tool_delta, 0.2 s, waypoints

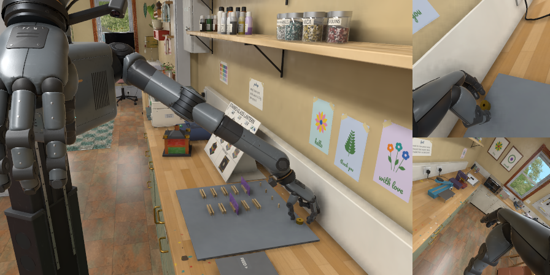R -161 130 333, -1 100 0, 19 1 -98, 96, tips 17 -13 122, 29 106 123, 6 107 125, -18 107 121. L 323 628 987, -1 100 0, -96 0 28, 36, tips 17 -21 124, 26 -73 124, 6 -73 124, -13 -40 67. Base. Camera 660, 0 32 95, 100 0 0

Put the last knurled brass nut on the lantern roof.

R500500500t500500500 L500500510500500500501t500500500i500500500r500500500 B500500500
